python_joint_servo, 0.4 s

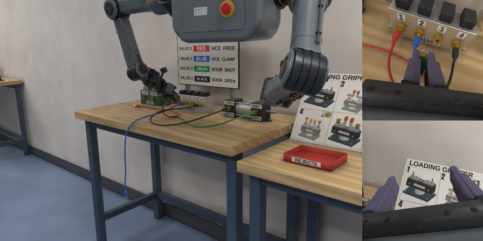R joints -51 17 -33 129 32 28 151, 292 -147 1066, 99 2 17, -4 -93 36, 94. L joints -36 96 -44 111 49 -16 -99, 349 519 938, 84 2 -55, 3 -100 0, 14. Torso joints 525. Base. Camera -1043 -644 1230, 76 62 -22, 62 -78 -4
right.servo_j([-0.888, 0.293, -0.581, 2.258, 0.554, 0.490, 2.638])
right.gripper.move(0.094)
left.servo_j([-0.633, 1.682, -0.770, 1.942, 0.864, -0.278, -1.728])
left.gripper.move(0.014)
torso.move(0.525)
base.move(0.000, 0.000, 0.000)

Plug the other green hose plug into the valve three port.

right.servo_j([-0.888, 0.294, -0.582, 2.261, 0.553, 0.488, 2.637])
left.servo_j([-0.558, 1.518, -0.639, 1.851, 0.618, -0.143, -1.840])
left.gripper.move(0.000)
